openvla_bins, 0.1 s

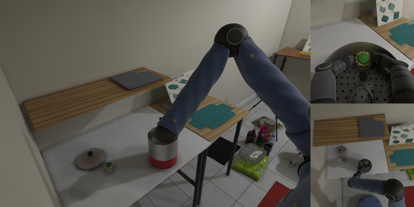R 39 181 1083, -1 18 98, 100 -6 2, 41, tips 0 -32 176, 15 32 177, -15 33 178. Base. Camera 851, -3 -87 -49

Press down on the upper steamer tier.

128 128 128 128 128 128 45 128 128 128 128 128 128 128 128 128 128 128 128
